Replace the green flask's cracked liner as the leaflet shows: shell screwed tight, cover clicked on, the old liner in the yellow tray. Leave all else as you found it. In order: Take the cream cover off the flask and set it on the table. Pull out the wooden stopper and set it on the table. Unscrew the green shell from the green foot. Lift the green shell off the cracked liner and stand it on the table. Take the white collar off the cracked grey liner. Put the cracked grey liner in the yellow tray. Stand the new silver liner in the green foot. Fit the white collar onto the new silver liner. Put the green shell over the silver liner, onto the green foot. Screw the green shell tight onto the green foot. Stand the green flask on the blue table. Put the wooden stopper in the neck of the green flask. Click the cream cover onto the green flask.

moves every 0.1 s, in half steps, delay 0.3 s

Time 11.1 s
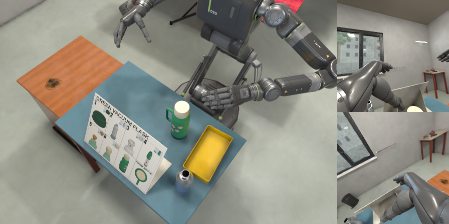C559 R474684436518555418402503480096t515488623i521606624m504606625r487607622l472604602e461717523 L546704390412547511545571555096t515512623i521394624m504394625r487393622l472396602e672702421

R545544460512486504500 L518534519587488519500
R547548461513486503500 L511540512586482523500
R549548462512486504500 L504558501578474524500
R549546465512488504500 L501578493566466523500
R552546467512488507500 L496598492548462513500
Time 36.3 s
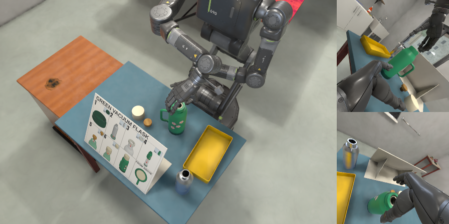C559 R522734397500600500412500453096t515488623i521605624m504607625r488607621l472604602e499688474 L521775442415507448448500585096t515512623i524394624m506393625r490460566l478461559e619765464

R486500527497500497500e468496518
R491498521
R497496510498500499500
hold
hold
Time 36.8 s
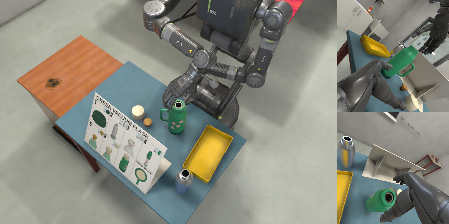C559 R519734403502600497412500453096t515488623i521605624m504607625r488607621l472604602e491686477 L520775442415507448448500585096t515512623i524394624m506393625r490460566l478461559e619765464

hold
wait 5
R499506502t500501501m500499500r500499500l500499500
R499514502
R500530503
R500542503l500499501
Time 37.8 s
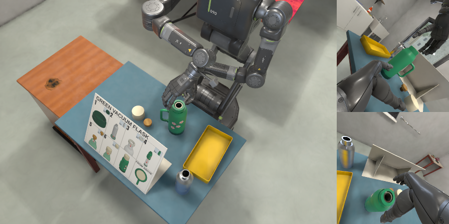C559 R519734404502600497412500453096t515487623i521605624m504607625r488607621l472604602e490686478 L520775442415507448448500585096t515512623i524394624m506393625r490460566l478461559e619765464

R500550503
R499550502499502502500
R500546500l500501500
R502542501
R502532501
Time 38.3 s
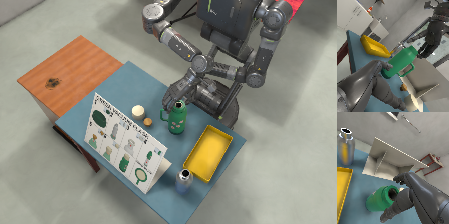C559 R519744404502600497412500453096t515489623i521605624m504606625r488606622l472603603e490691479 L520775442415507448448500585096t515512623i524394624m506393625r490460566l478461559e619765464

R499526502
R499516502
R499510502
hold
hold
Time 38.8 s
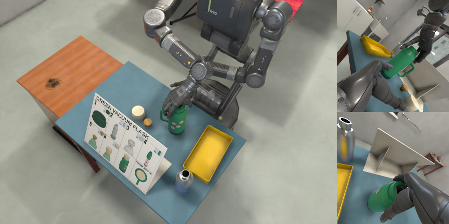C559 R519753404501600497411500454096t515489623i521605624m504606625r488606622l472602603e491696479 L520775442415507448448500585096t515512623i524394624m506393625r490460566l478461559e619765464

R500498503
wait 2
R500500500t500506501i500490501m500495500r500494500l500495503
Rt500512501i500485501m500489500r500489500l500491505
Rt500512501i500486501m500488500r500488500l500490505
Rt500509500i500495500m500488500r500488500l500496502
R500496503t501502502i500495501m500499500r500494500l500498501
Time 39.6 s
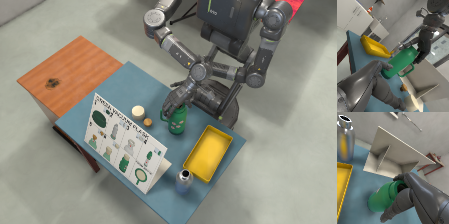C559 R519754404501600497411500454096t515490623i521603625m504604625r488604622l472601604e491697479 L520775442415507448448500585096t515512623i524394624m506393625r490460566l478461559e619765464

Rt501518503i499486501m500496500
Rt501536500i499477500m500492500
Rt501543498i499475499m500490500
Rt501541496i499473498m500488499r500493500l500499500
hold
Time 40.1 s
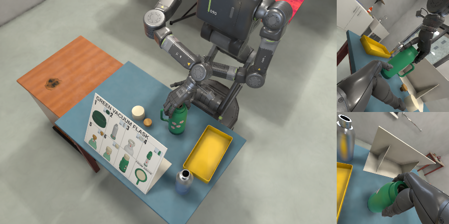C559 R519754404501600497411500454078t515500626i521592626m504594625r488589622l472591608e491697479 L520775442415507448448500585096t515512623i524394624m506393625r490460566l478461559e619765464

hold
Rm501488499
R499492502
R500484503
R498470506500504500500
R495458509500510500500
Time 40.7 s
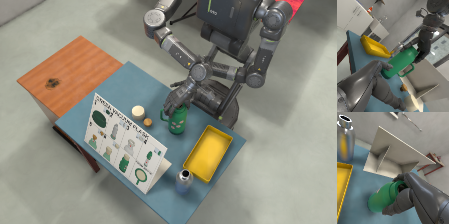C559 R519754404501600497411500454075t515502626i521591626m504594625r487588622l472590608e491697479 L520775442415507448448500585096t515512623i524394624m506393625r490460566l478461559e619765464

R485452522500524500500
R478456536500538500500
R467462553500556500500e489484504
R461468564500570500500e486464504
R456470567500576500500t500540497r501495500e485462506 L497500500
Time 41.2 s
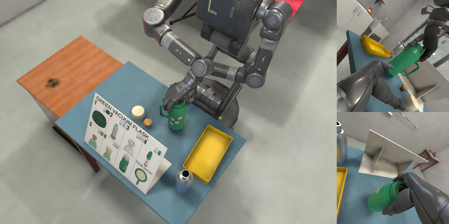C559 R517747406501600497407500464075t515502626i521591626m504593625r487588622l472590608e490695479 L520775442415507448448500585096t515512623i524394624m506393625r490460566l478461559e619765464

R455472569500578500500e482454509 L496502499499500502500
R459474564503572500500e484446510 L493506497
R463478555503562500500e488440508 L491510495497500503500
R475482541503544500500e490454510 L488508496
R484486526500528500500e492474507 L490508497499500504500
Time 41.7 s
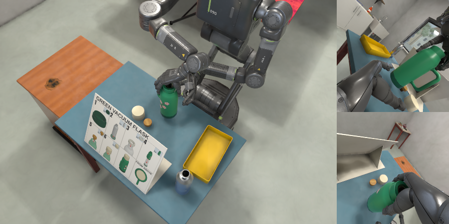C559 R506741422499600495403500524075t515502626i521591626m504593625r487589622l472590608e487688480 L520775441415506448448500585096t515512623i524394624m506393625r490460566l478461559e618765464

R494492513e496492502 L494506498
R498494506500504500500e500494500 L497502497499500502500
L498500499e495498496
R502494501 Le495500496
hold
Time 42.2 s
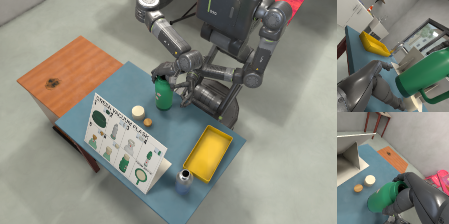C559 R501738429498600496414500550075t515502626i521591626m504593625r487589622l472590608e484679482 L517778440415504448448499585096t515512623i524394624m506393625r490460566l478461559e616765464

hold
hold
Rt500539497r501494500
hold
L503498503
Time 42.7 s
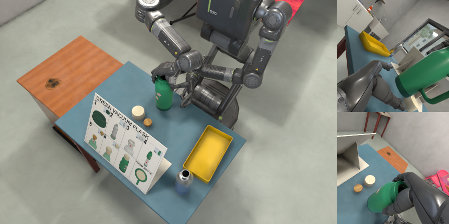C559 R501738429498600497414500551075t515502626i522591626m504593625r488589622l472590608e484679482 L517778440415504448448500585096t515512623i524394624m506393625r490460566l478461559e615765464

R503494503
hold
hold
hold
hold
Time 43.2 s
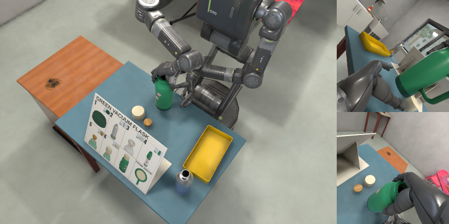C559 R502738429498600497414500551075t514502626i522591626m504593625r488589622l472590608e484679482 L517778440415504448448500585096t515512623i524394624m506393625r490460566l478461559e615765464

hold
L497498497
L491498492
L478496485497500500500
L471496479
L463496476497498500500
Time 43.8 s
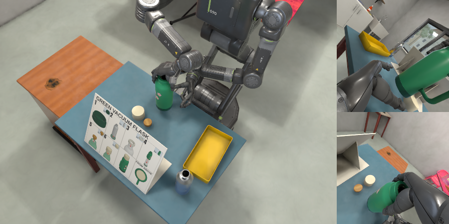C559 R502738429498600497414500551075t514502626i522591626m504593625r488589622l472590608e484679482 L517778439415504448448500585096t515512623i524394624m506393625r490460566l478461559e615765464

L463496476497498500500
L464496478497500500500
L467498481e469492488
L473498483
L479496488
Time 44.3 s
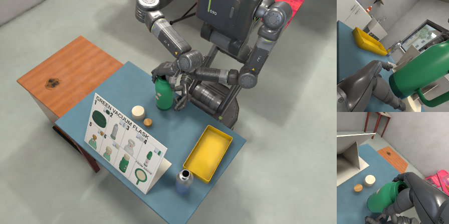C559 R502738429498600497414500551075t514502626i522591626m504593625r488589622l472590608e484679482 L509777433415502447447502585096t515512623i524394624m506393625r490460566l478461559e608764463

R502494501 L486498492
L491498495
hold
hold
hold
